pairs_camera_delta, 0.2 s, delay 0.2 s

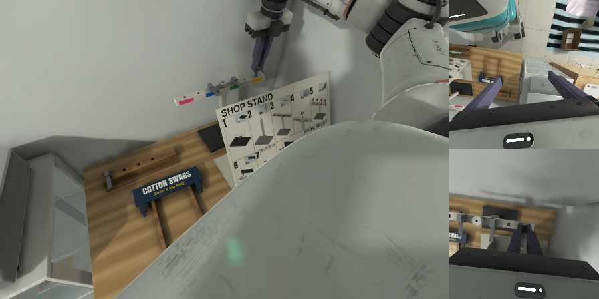R 115 -291 660, -9 52 85, 88 -36 31, 13. L -307 88 71, 0 65 76, -70 55 -46, 128. Base. Head -46 50. Camera 573, 0 -65 -76

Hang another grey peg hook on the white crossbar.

R: position x=+0 y=+2 z=+6 grip=-13 | L: position x=+0 y=+0 z=+0 | base forward=+0 left=+0 turn_left=+0.0
